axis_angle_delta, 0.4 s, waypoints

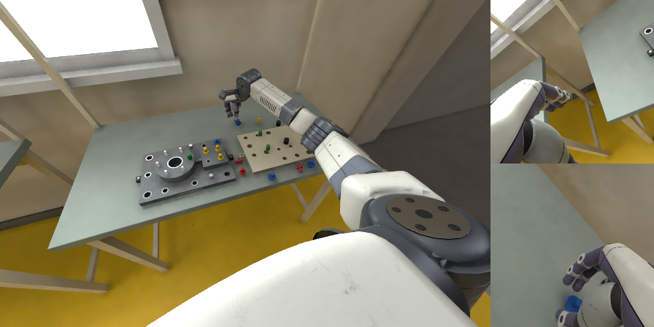R 740 -303 78, -1 1 -100, 99 13 -1, 29, tips 15 25 124, 24 69 125, 6 69 125, -10 40 66, -21 39 60. L 373 399 325, 0 0 -100, -100 0 0, 96, tips 15 12 123, 21 -106 124, 4 -106 125, -13 -107 122, -28 -104 102. Base. Head -28 50. Camera 118 -37 542, 56 -30 -77, -47 -88 0

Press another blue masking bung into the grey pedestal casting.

right position: 2.6 -4.1 -1.3; rotation: -0.12 -0.23 -0.97 2.6; gripper: 3.0; thumb: 0.0 -0.1 0.0; index: 0.0 0.1 0.0; middle: 0.0 0.0 0.0; ring: 0.0 0.0 0.0; little: 0.0 0.0 0.0
left position: 0.0 0.0 0.0
base: 0.0 0.0 0.0
head: 0.1 0.0
